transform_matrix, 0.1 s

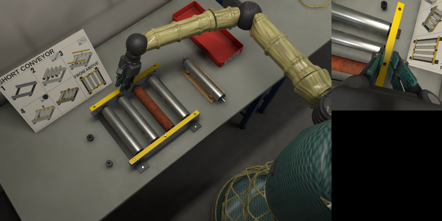R 876 -171 138, 22 36 -91, 86 -52 0, 20. Base. Camera 457 398 1371, 15 -38 -91, -94 -35 -1
matrix: 0.466 0.857 0.220 0.876 0.776 -0.516 0.364 -0.171 0.425 0.001 -0.905 0.138; gripper: 0.020
base: 0.000 0.000 0.000

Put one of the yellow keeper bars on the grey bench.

matrix: 0.505 0.833 0.224 0.879 0.755 -0.552 0.353 -0.159 0.418 -0.009 -0.908 0.138; gripper: 0.000
